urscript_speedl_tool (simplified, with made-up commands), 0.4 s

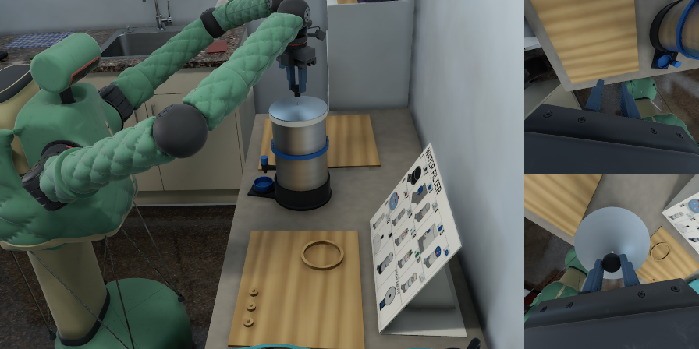R 49 611 1429, 0 100 0, 69 0 -72, 30. L 21 641 1710, 0 100 0, -49 0 -87, 28. Base. Camera 984, -4 53 85, 100 8 0

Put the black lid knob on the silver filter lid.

right: speedl(in_tool([0.000, 0.000, 0.045, -0.01, 0.00, -0.09]), a=5)
right: rq_move(209)
left: speedl(in_tool([0.000, 0.000, 0.000, 0.00, 0.00, 0.00]), a=5)
left: rq_move(190)
set_base([0.000, 0.000, 0.000])
